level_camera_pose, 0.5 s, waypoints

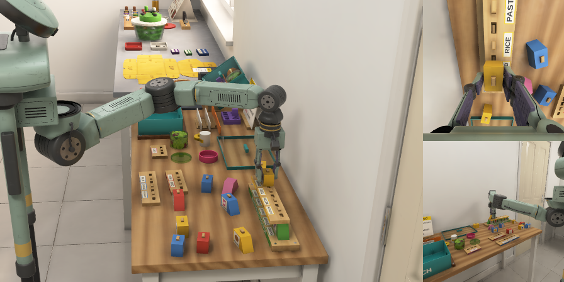R 194 823 1648, 0 100 0, -99 0 -13, 38. Base. Camera 926, 1 40 92, 100 -3 0
R549706662500600500401500487038 B500500500

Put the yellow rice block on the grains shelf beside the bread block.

R549703662500600500401500487043
